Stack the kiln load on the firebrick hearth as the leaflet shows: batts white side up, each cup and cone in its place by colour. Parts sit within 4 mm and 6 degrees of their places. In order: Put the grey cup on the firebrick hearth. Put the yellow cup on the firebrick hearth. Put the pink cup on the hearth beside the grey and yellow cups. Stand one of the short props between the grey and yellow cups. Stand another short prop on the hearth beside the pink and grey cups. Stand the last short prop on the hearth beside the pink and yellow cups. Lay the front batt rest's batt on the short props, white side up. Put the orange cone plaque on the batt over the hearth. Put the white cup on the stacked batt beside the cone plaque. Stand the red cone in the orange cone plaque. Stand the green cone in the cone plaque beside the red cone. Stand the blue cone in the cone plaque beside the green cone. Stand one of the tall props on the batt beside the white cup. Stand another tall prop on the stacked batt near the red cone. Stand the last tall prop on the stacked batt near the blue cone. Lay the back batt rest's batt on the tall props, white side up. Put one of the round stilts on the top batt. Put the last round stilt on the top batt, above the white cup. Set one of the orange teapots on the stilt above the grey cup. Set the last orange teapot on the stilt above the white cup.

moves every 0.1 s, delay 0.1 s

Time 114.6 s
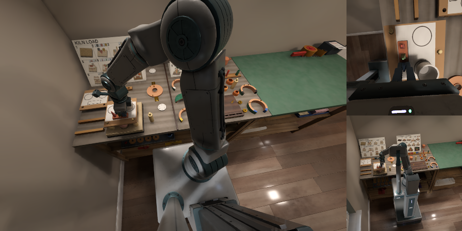C559 R439632337482598498482499598010e513523309

hold
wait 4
R500500500500500500510
hold
hold
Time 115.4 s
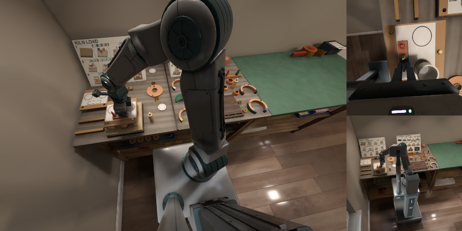C559 R439632337483598498482499598020e513523309

hold
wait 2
R500484500
R501466500
R506452503500503500500
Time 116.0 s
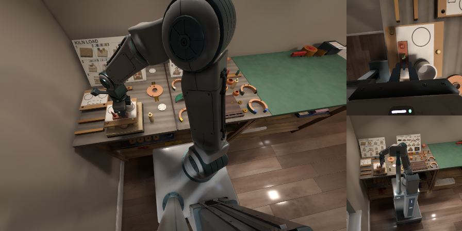C559 R439630336483598498482499598020e514523307

R515450507500506499513
R533464515500508499500
R550483522500509498523
R560499527500510498500
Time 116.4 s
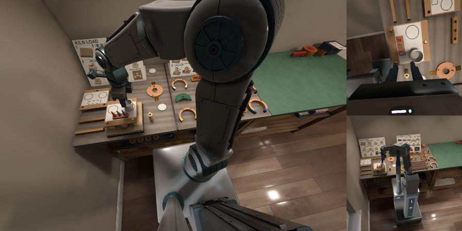C559 R449611341483599500491499600044e522518296

R561505528500511498505
R561508527500512498500
R561508527500512498500
R561508527500513498500
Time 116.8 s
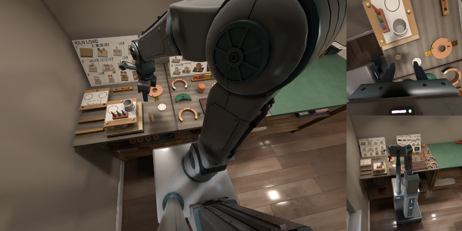C559 R474613352486599502508499600050e528516288

R561508527499513498500
R562508527499514498500
R562508527500514497500
R562508527500514497500
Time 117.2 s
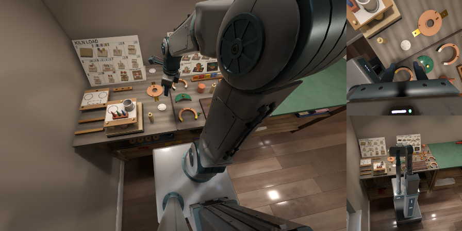C559 R500616363488599503527500596050e532516289

R561508527499514497500
R561509527499515498500
R561508527500515498500
R562508526499515497500
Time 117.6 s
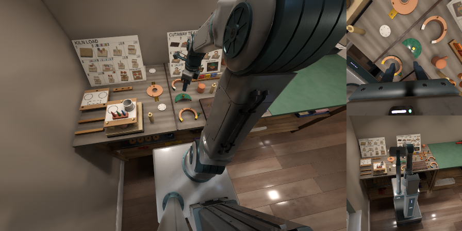C559 R523619373492600504545500590050e535517296

R562508526499515497500
R561509526499514498500
R561508526499514498500
R561508526499514498500
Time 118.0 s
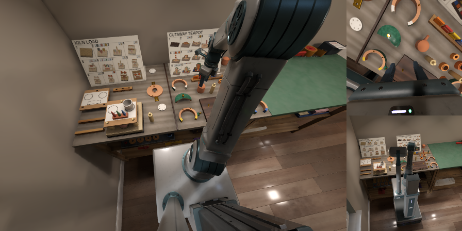C559 R549622384495600504563500578050e541521307

R561508526499513498500
R560508526499513498500
R561508526499512498500
R561509526499512499500
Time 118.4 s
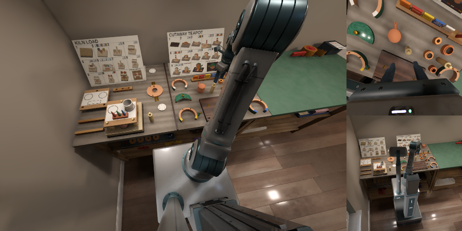C559 R574625395498600502577500564050e549527321

R560509526499511499500
R560509526499510499500
R558509525499509499500
R550513521500508499500
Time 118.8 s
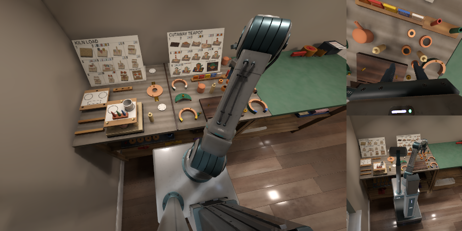C559 R603629408500600500587501549050e561540335

R538516516500506499500
R521514509
R508510504500501499500
R502505501
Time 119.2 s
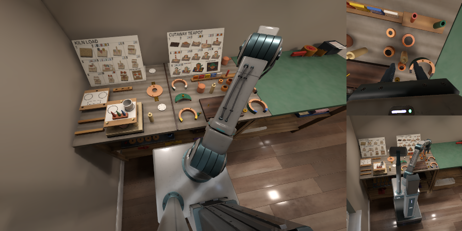C559 R617634413500600499590500543050e571553343

R500502501
hold
hold
hold
hold
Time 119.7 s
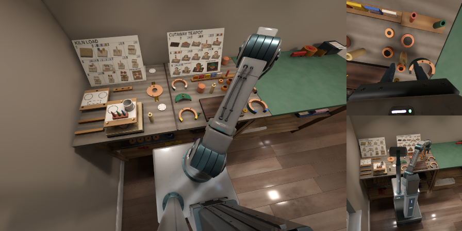C559 R617636414501600499591500542050e571553344

R499513499501500501500
R498527499
R498534499
R499531500
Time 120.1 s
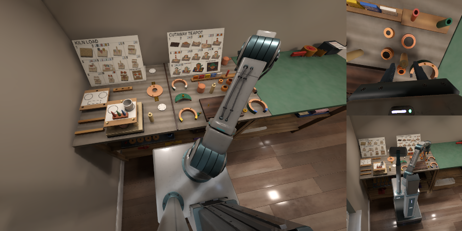C559 R617643413500600500591500543050e572555345

R499522499
R500513499
R500505500
R500502500
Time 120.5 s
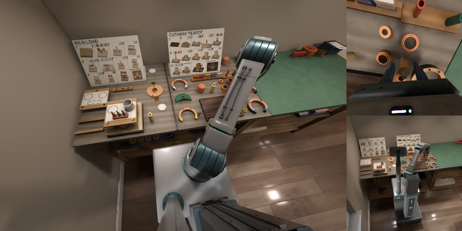C559 R617652413500600500590500543050e573558347

hold
R500500500500500500466
hold
hold
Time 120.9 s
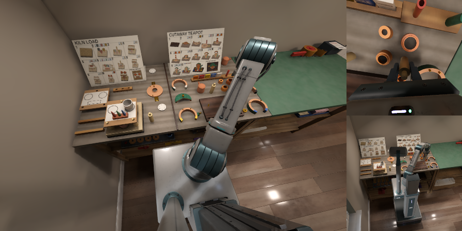C559 R617652413500600500590500543029e573558347

hold
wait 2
R500488500
R499475500
R493461498
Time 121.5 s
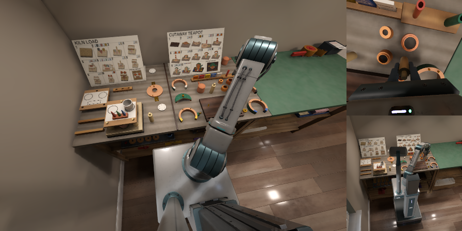C559 R617649413500600500590500543025e573558346

R484455496
R470455493
R456462489
R446472486
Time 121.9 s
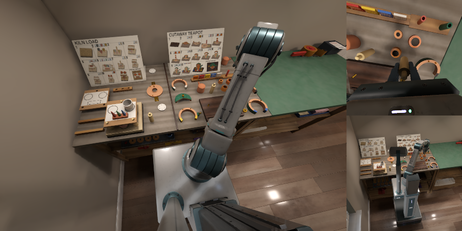C559 R607631411500600500591500542025e567548341

R442480484
R440487483
R439491483
R439494484
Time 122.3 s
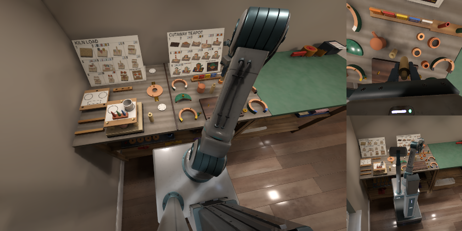C559 R583624404500600500591500543025e553534331

R439496484
R439496484
R438496483
R439496483
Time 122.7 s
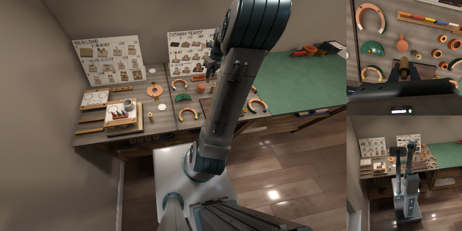C559 R557622397500600500590499543025e542527321

R439496483
R439496483
R439496483
R439497484
